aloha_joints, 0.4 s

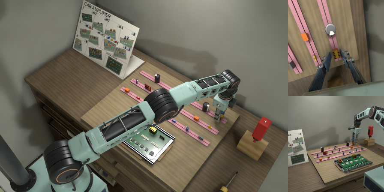R joints 25 71 15 39 -12 62 -106, 722 -236 59, 15 0 -99, 99 -1 15, 38. Torso joints 381. Base. Camera -132 -469 1170, 49 41 -77, 63 -77 0
[0.436, 1.244, 0.263, 0.686, -0.217, 1.090, -1.843, 0.27, 0.381, 0.000, 0.000, 0.000]

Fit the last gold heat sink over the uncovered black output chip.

[0.434, 1.247, 0.263, 0.680, -0.217, 1.093, -1.843, 0.07, 0.381, 0.000, 0.000, 0.000]
